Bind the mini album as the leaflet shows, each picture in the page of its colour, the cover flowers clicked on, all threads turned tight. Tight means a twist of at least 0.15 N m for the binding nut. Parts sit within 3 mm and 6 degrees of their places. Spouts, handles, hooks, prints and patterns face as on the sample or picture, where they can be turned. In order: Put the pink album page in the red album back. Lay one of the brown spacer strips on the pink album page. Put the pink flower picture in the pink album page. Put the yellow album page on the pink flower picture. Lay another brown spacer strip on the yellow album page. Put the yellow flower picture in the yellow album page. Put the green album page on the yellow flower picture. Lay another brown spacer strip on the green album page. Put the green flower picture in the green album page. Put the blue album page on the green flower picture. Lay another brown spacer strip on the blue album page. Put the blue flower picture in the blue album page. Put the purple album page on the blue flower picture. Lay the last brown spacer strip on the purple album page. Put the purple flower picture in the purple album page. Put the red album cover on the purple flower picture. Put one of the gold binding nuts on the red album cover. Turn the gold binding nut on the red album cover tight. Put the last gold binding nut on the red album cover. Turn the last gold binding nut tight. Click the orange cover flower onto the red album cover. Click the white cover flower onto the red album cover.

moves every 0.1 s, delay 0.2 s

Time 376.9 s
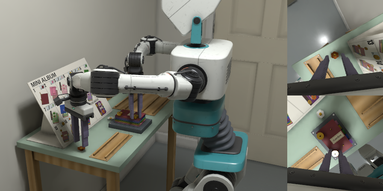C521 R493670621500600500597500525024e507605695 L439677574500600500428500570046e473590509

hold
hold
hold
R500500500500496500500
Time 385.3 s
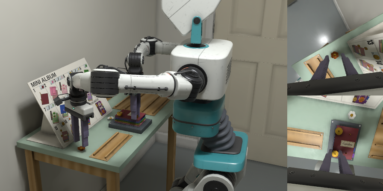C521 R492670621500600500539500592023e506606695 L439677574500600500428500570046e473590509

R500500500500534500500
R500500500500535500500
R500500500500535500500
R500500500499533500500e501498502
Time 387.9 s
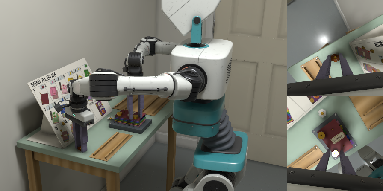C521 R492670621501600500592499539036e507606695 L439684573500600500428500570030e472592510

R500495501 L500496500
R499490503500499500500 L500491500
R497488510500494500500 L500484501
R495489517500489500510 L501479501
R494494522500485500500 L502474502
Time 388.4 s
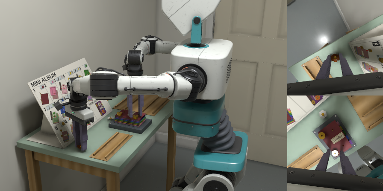C521 R492667622501600500591500541036e507605695 L439681573500600501428499570030e472592510

R492498525501483500500 L505472505
R492500527501483500500 L511473511500498500500
R492501527500483500500 L518477517500496500500e500485508
R492501527500482500500 L522484522500496500500
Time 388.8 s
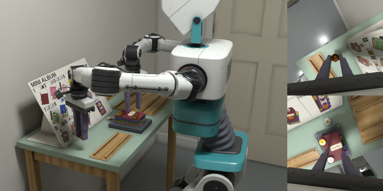C521 R489665632501600500580499561046e511604702 L440670575500600501428499569030e474588509

R492500526500482500500 L525492525500496499500
R491500526501483500500 L527497527500495499500
R491500527501483500500 L528499528500495500500
R492500527500482500500 L528500528500495500500
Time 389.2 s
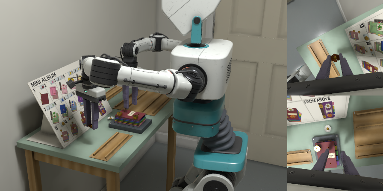C521 R485665644501600500560500580046e517605711 L450664585500600500423500564030e473583513

R492499526500482500500 L528500528501495499500e495491524
R492499526501483500500 L528500527501495499500
R492500526501483500500 L528500527500495500500
R492500527500482500500 L528500528500495500500
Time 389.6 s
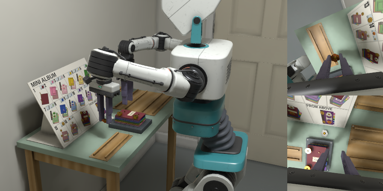C521 R481665656501600500537500593046e522605717 L463663598500600500419500558030e470579523

R492500527500482500500 L528500528501494500500
R492501526501482500500 L528500528501494499500
R492504525501483500500 L528500528500495499500e501492533
R493512523500485500500e511502508 L527500528500495500500
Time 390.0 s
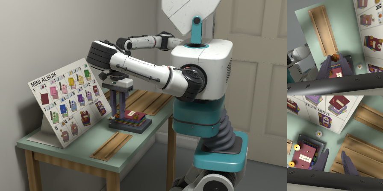C521 R477665667501600500510500599046e528606722 L475663610499600500414499551030e468576537

R495519518500488500500 L527500527500495500500
R497518510500493501500 L526501525501496500500
R498513503 L523502523501496500500
R500507500 L519503519501496500500
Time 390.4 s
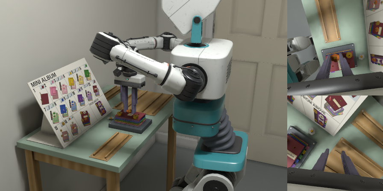C521 R475671676501600500490500599046e531607725 L487664623500600499410500544030e468572552

R500502500501500500500 L515505514
L509507509500499499500
L504508505
hold
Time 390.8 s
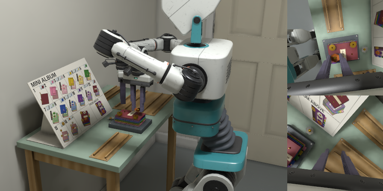C521 R474674677500600501488499599046e532609725 L495665630499600500408499540030e470572563

hold
hold
hold
hold
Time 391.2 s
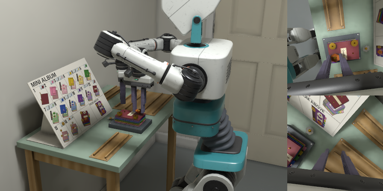C521 R474674677500600501489499599046e532609725 L496667631500600500408500539030e470574565

L499502499
L499504498
L500505499
L500504500
L500505500
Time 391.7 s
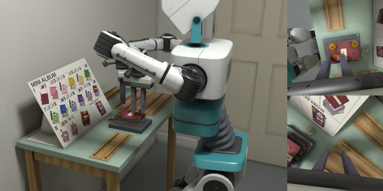C521 R474674677500600501489499599046e532609725 L495668631500600500408500539030e470574565

L500505500
L500506500
L500506500
hold
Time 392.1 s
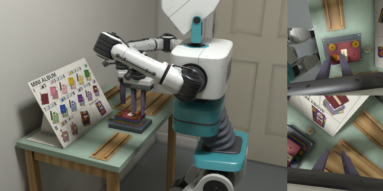C521 R474674677500600501489499599046e532609725 L495670631500600500408500539030e470575565

hold
L499503499
L499501499500500500510
L499500499
hold
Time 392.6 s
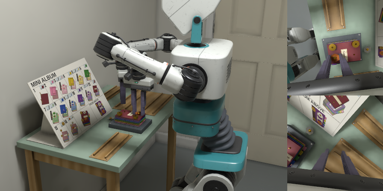C521 R474674677500600501489499599046e532609725 L495670631500600500408500539030e470575565

hold
hold
hold
L500499501
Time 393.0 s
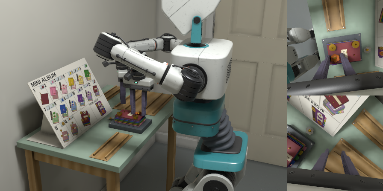C521 R474674677500600501489499599046e532609725 L495670630500600500408500539040e469575565

L500493501
L500485500
L500473500
R500499500 L499462497
R500494500 L492461487
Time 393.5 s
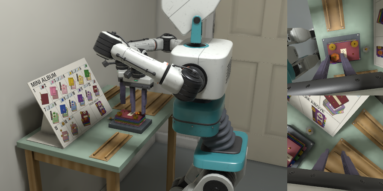C521 R474674677500600501489499599046e532609725 L495667631500600501408500539040e470574564

R499488498 L483466474500500500530e503485464
R495483488 L475478463
R490480477 L471489456
R484486465 L469494453
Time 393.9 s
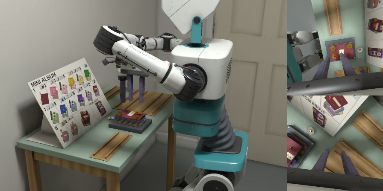C521 R474671677500600501489499599046e532608725 L491651625500600501408499539040e472567554

R480496456e467495471 L469495453
R479503453e467497467 L470494454
R480507456e471502466 L471495455
R486519468e481508475 L473501460
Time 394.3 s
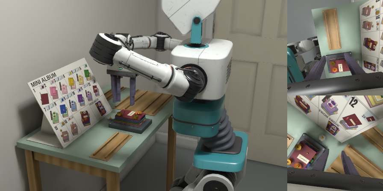C521 R468665662500600501489499599046e520605715 L478647605500600501408500539070e472570529

R492528482 L477507467
R496525493 L487511481
R499517498 L495512493e501501496
R500508500 L499508499e499499502
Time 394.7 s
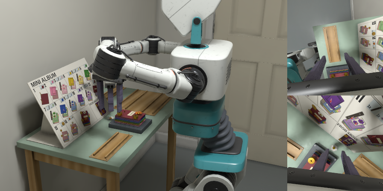C521 R462673647501600501489499599046e511608703 L467647587500600501408500539070e476576511

hold
hold
hold
R500504500
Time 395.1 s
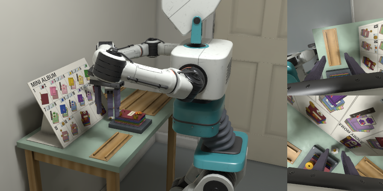C521 R462677647500600501489499599046e511610703 L466650585500600501408500539070e476577510

R500509499
R500511499
R500511499
R501511500
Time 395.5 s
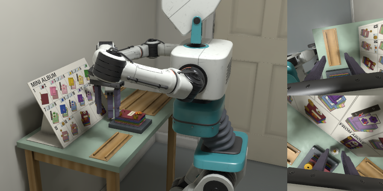C521 R462680647500600501489499599046e511611703 L466650585500600501408500539070e476577510

R501509500
R500504500
hold
R499500500500500500479
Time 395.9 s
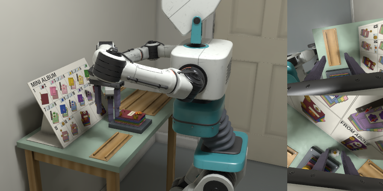C521 R462684647500600501489499599046e511613703 L466650585500600501408500539070e476577510

hold
R500500500
hold
hold
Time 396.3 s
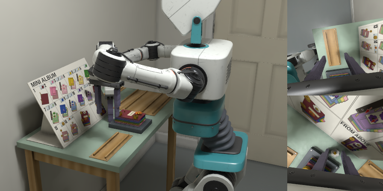C521 R462684647500600501489499599036e511613702 L466650585500600501408500539070e476577510

hold
R500499500500500500494
R500494500
R500487500
R500475500
R501465500500499500500
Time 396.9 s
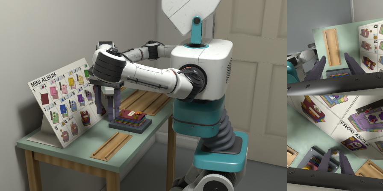C521 R462683647500600501489499599030e511613703 L466650585500600501408500539070e476577510

R503463499500495500500
R506467497500491499500
R508478496500487499500
R510491495500483500500e502493503
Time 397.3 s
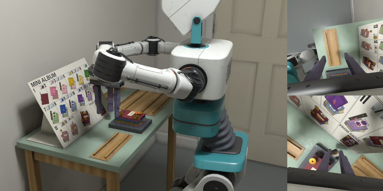C521 R462670646500600501485499599030e511607703 L466650585500600501408500539070e476577510

R510498495500482500500
R510500495500482500500
R510501494500482499500
R510500495500482499500
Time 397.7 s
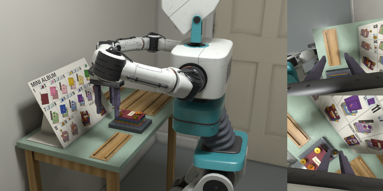C521 R466663644500600501462499593030e512603704 L466650585500600501408500539070e476577510

R511500495500482500500
R511500495500482500500
R510500494500482500500
R510500494500483500500
